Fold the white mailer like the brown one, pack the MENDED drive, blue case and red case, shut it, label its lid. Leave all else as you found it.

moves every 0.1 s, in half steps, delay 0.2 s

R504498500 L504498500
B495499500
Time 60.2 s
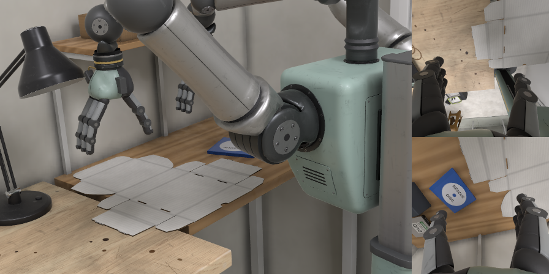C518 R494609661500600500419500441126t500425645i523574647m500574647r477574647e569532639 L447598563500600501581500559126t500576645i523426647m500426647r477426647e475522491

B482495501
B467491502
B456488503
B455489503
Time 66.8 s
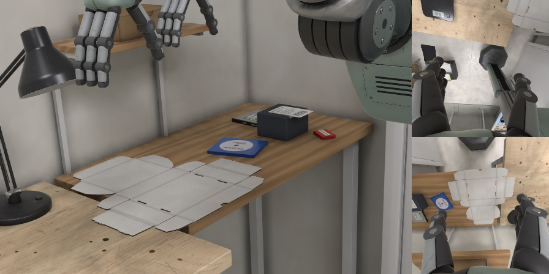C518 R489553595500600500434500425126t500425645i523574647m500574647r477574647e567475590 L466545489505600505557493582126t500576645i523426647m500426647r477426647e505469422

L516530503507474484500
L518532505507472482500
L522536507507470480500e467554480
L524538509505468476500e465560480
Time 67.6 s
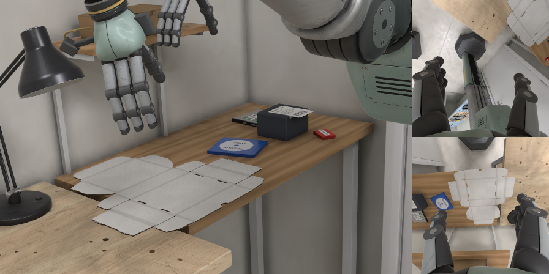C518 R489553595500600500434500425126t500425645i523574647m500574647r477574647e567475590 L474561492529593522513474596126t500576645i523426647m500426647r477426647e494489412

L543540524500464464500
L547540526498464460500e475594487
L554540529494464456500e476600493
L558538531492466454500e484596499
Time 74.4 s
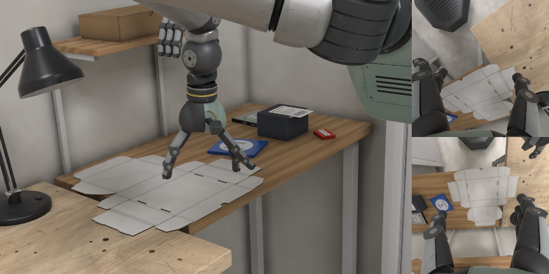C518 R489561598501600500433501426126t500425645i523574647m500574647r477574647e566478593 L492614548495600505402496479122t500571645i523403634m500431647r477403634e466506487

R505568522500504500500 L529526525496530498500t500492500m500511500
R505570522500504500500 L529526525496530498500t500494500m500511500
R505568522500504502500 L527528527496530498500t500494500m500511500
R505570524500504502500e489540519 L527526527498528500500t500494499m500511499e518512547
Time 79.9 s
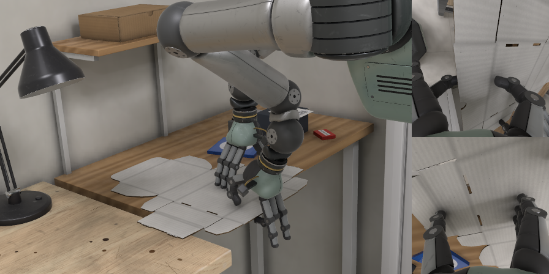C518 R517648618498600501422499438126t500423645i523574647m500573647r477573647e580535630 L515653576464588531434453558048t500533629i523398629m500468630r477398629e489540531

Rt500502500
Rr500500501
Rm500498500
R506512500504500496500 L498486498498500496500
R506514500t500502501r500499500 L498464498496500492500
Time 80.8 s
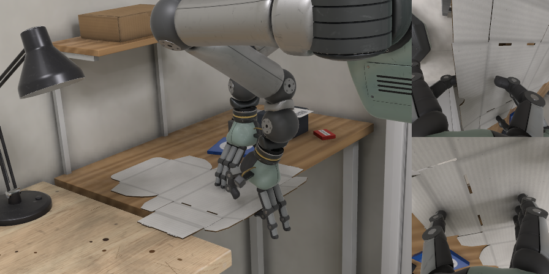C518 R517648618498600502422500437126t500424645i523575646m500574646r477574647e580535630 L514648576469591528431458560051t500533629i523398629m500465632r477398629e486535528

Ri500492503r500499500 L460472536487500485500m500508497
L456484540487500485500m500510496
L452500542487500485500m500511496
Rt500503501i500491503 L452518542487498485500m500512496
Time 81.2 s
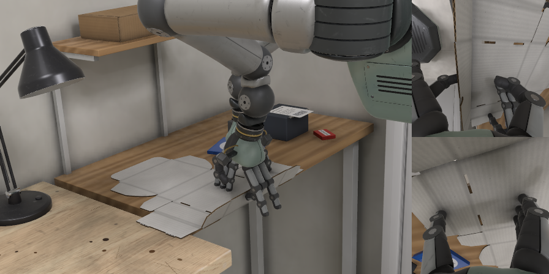C518 R517648618498600502422500438126t500424645i523575646m500574646r477574646e579535629 L508640581479596518428472563054t500533630i523398629m500461632r477398629e481529524

L458534538487498485500m500512497
R508516498i500491504m500497502 L464546532487500485500m500513497
L473542521491500488500m500512497
Ri500490504 L483530513m500513500
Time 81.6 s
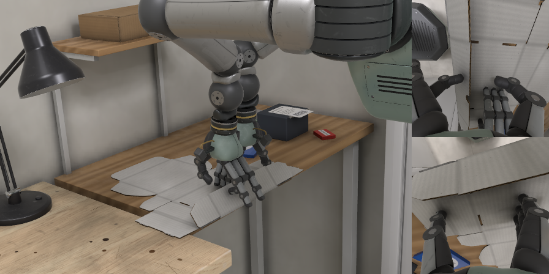C518 R517648618498600502421500438126t500424645i523575646m500575646r477574646e579535629 L499643589490599508425487565051t500533629i523398629m500464630r477398629e482532525

L485524511500498502500m500516502
Rt500502501m500496501 Lm500517504
Ri500490504 L496502500506498510500m500519505e496490496
L513468483513498517500m500520505
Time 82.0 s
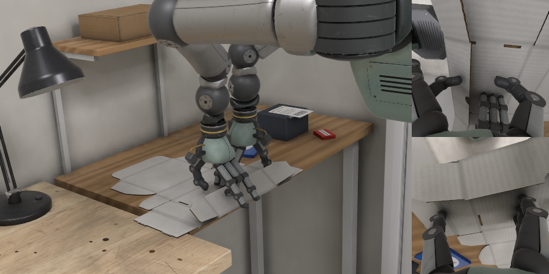C518 R517648619498600502421500439126t500425645i523575646m500574647r477574646e579536629 L497646590498600503425497567054t500534629i523398629m500462625r477398629e485535527

Ri500489504r500499501 L523440473515498517500m500519503
R510516496504496494500 L522424469
L519436473m500506499
L511466485m500494500
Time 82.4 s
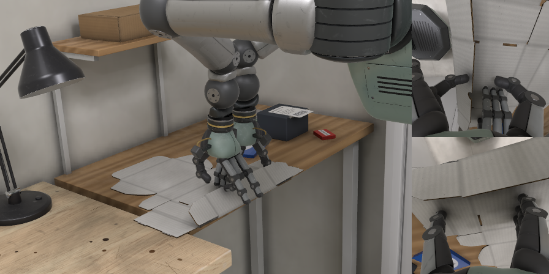C518 R517648619498600501421499439126t500424645i523575646m500574646r477574646e580536630 L500639588490599509426487566040t500534629i523398629m500476632r477398629e481529524

Ri500489504 L506490494m500488500
Rt500503502 Lm500488500
Lm500492499
Ri500488504
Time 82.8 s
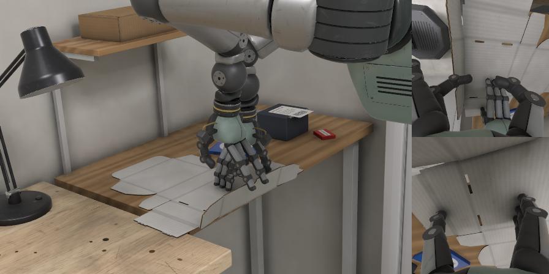C518 R517648619498600501421499439126t500424645i523575646m500574647r477574647e580536630 L502631585489599510426485565040t500533629i523398629m500476631r477398629e479523521

hold
L486500499500484498500
L460502498502458494500
Rr500500499 L440504497501438488500
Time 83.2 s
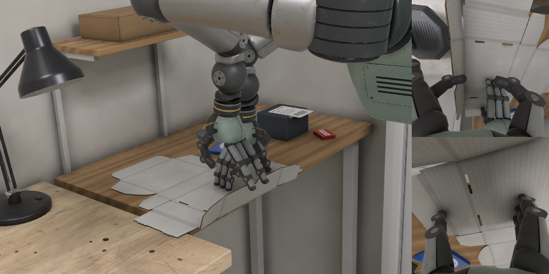C518 R516648619498600501421500439126t500424645i523574647m500574647r477573647e580536630 L502631584489599510425485565047t500533629i523398629m500469631r477398629e479523521

L432504495501432486500
Rt500503501 L428504496501432486500e483518475
L428502498501434488500
Rr500501500 L426504500499432488500
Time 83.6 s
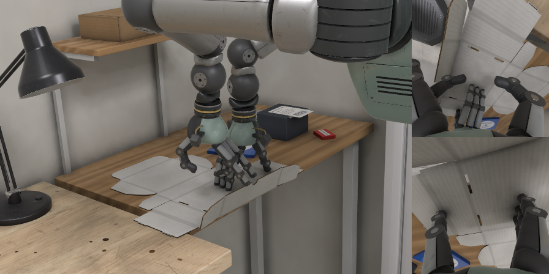C518 R516648619498600501421500439126t500424645i523574647m500574647r477573646e580536630 L491631584493600507405492531048t500534629i523398629m500468630r477398629e476527516

L424506500499432488500
L426516504501432488500
L432528509501434488500
Ri500488504r500500501 L439542515501434488500
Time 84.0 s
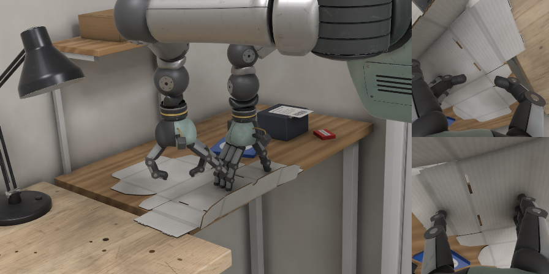C518 R517648619498600501421499439126t500424645i523574646m500574647r477574646e580535630 L475633584500600505402501480048t500534629i523398629m500468630r477398629e473531512

Rm500498501 L445550523501436488500
L463542520502450492500
Rt500504501 L480524509500472496500
Ri500487504 L494508502
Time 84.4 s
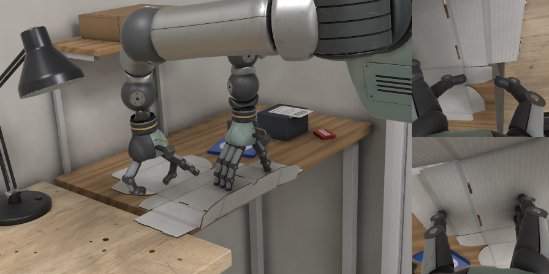C518 R516648619498600501421499439126t500424645i523574647m500574647r477574647e580535630 L461641587507599508423511437048t500534629i523398629m500468630r477398629e476541515

hold
Rr500499500 L500498498
Ri500487504
hold
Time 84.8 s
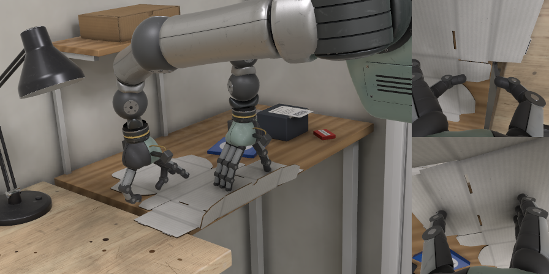C518 R517648619498600501421499439126t500424645i523575646m500574647r477574647e580535630 L458644588508599508432512428048t500534629i523398629m500468630r477398629e479544518

Rr500499500 L502510500
L502528502
Rr500499500 L502536504
Ri500486504 L502532502
Rt500504502 L506520504
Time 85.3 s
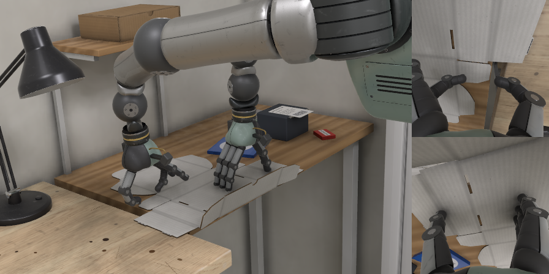C518 R517648619498600501421499439126t500424644i523574646m500574647r477574647e580535630 L458647588508599509432512428048t500534629i523398629m500468630r477398629e480546520

L514508509
L515496511
L512488507
L510482505
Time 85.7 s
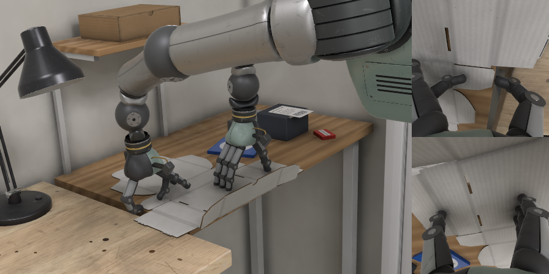C518 R516648619498600501421499439126t500424645i523574646m500574647r477574646e580535630 L459652590508599508432512428048t500534629i523398629m500468630r477398629e483549523

Rt500505502 L508480504
Ri500487505 L506480502t500496498
L508482504
L510476507
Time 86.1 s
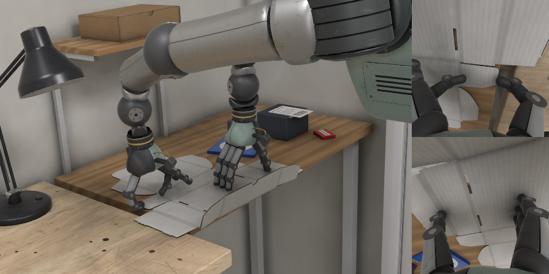C518 R516648618498600501421499438126t500424645i523574646m500574647r477574646e580535630 L460649591508599508432512428050t500537630i523398629m500468630r477398629e483548523

L517464513t500495498
L525458521t500494498
L531460526t500493498
L536468532t500492498
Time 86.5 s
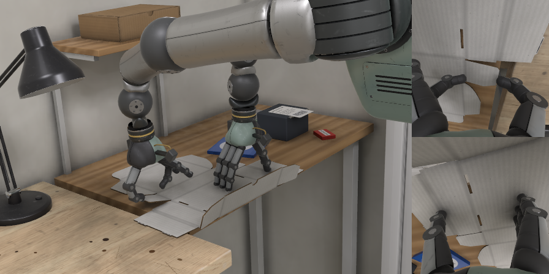C518 R516648619498600501421499438126t500424645i523574647m500574647r477574646e580535630 L461644592508599508432511427051t500538630i523398629m500468630r477398629e482545522

L540476536t500491498
L544488540
L544500542t500493501
Rm500499500 L540512538t500496503
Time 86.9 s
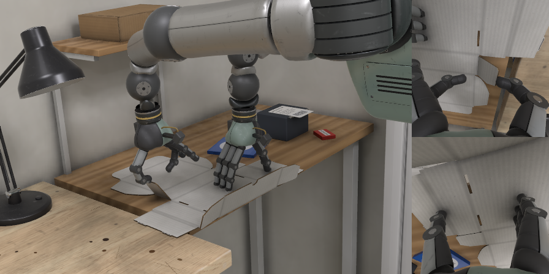C518 R516648618498600501421499439126t500424645i523574647m500574647r477574646e580535630 L465636597507599508432511427049t500535627i523398629m500468630r477398629e484540526

Rt500505502 L534522532t500500505
Rr500499501 L523522521t500504506e540514530
Ri500486504m500498501 L513512511t500505505
Lt500504503
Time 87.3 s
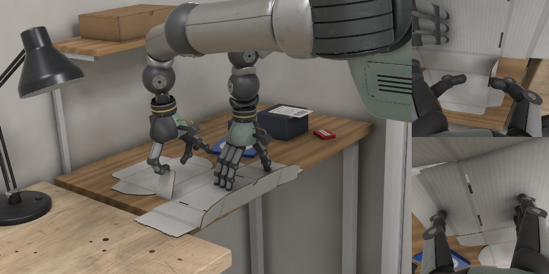C518 R517648619498600501421499439126t500424645i523575647m500574646r477574646e579535629 L474637606508599508432511428041t500527626i523398629m500468630r477398629e493542534

Lt500504502
Rt500505503i500485505
Lt500503501
Rm500498501
